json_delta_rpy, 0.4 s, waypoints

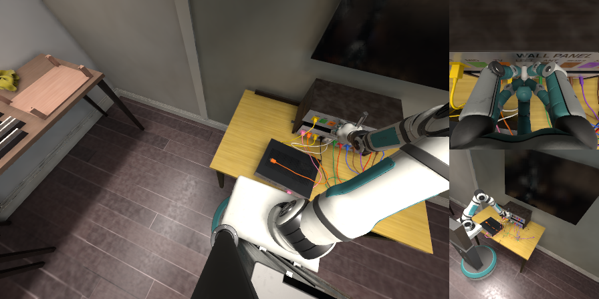R 624 -203 956, 72 0 -70, -56 -59 -58, 19, tips 0 -22 147, 21 -7 146, 4 9 143, 12 -17 93, -9 -1 143. Base. Camera -5 208 1637, 39 16 -91, 37 -93 0

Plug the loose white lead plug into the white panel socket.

{"arm": {"position": {"x": 16.7, "y": 0.2, "z": 7.4}, "rotation": {"roll": 0.0, "pitch": -0.3, "yaw": 0.0}, "grip": 0.04, "thumb": {"thumb_x": 0.0, "thumb_y": -1.0, "thumb_z": 0.0}, "index": {"index_x": -0.1, "index_y": 0.1, "index_z": 0.0}, "middle": {"middle_x": -7.8, "middle_y": -12.4, "middle_z": -9.0}, "ring": {"ring_x": -0.1, "ring_y": 0.3, "ring_z": 0.5}, "little": {"little_x": 16.3, "little_y": 3.6, "little_z": -10.0}}, "base": {"forward": 0.2, "left": 0.0, "turn_left": 0.0}}
